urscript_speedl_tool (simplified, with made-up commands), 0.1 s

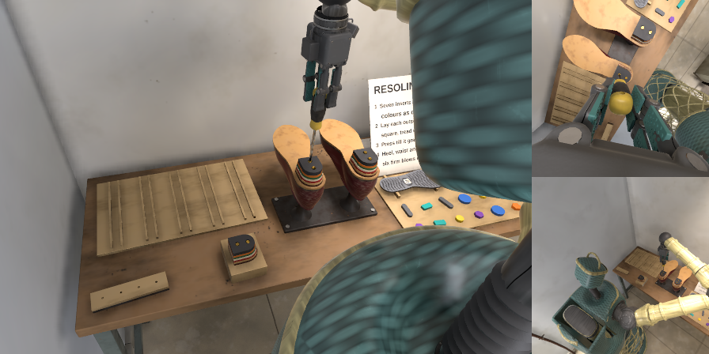R 130 427 730, 1 100 0, 43 0 -90, 31. Base. Camera 822, 2 67 74, 100 -3 0

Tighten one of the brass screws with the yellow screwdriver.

speedl(in_tool([-0.003, -0.001, 0.001, 0.01, -0.01, 1.98]), a=5)
rq_move(255)
set_base([0.000, 0.000, 0.00])
